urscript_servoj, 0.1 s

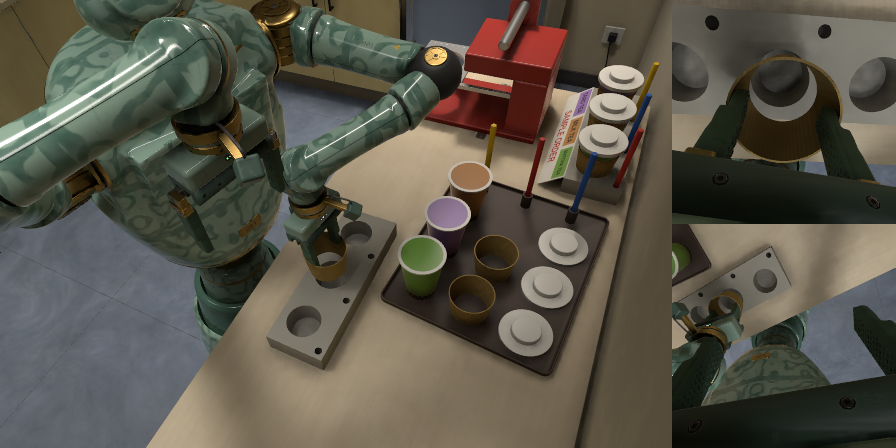R joints 138 32 -94 99 -97 127 -155, 391 -127 470, 0 0 -100, 0 -100 0, 110. L joints 93 21 -104 129 -138 100 86, 312 50 131, 9 0 -100, 10 -100 0, 57. Torso joints 340. Base. Camera 794 -328 936, -49 42 -77, 74 66 -11
servoj([2.4146, 0.5523, -1.6491, 1.7290, -1.6872, 2.2101, -2.7044]) # right
rq_move(0) # right
servoj([1.6185, 0.3592, -1.8091, 2.2539, -2.4068, 1.7388, 1.4933]) # left
rq_move(122) # left
set_torso([0.340])
set_base([0.000, 0.000, 0.0000])

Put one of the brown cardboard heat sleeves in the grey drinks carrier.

servoj([1.6139, 0.3628, -1.8147, 2.2527, -2.4129, 1.7342, 1.4927]) # left
rq_move(118) # left
set_base([0.000, 0.000, 0.0001])
